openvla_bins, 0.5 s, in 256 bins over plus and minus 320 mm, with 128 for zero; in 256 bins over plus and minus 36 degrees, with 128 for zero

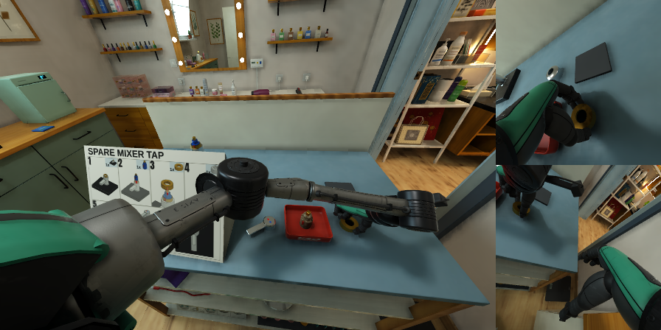R 435 241 249, 5 79 61, 46 -56 69, 96, tips 15 -12 123, 21 106 124, 4 106 125, -13 107 122, -28 104 102. L 311 174 511, 5 79 61, 25 59 -77, 41, tips 15 -15 124, 24 -72 125, 7 -71 125, -10 -40 63, -21 -40 56. Base. Head 27 32. Camera 487, -5 -79 -62

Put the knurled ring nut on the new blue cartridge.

128 128 128 128 128 128 255 128 128 128 128 128 128 128 128 128 128 128 128 128 128 128 126 103 109 128 119 121 70 128 127 128 128 128 128 128 128 128 128 128 127 128 128 127 128 128 128 128 128
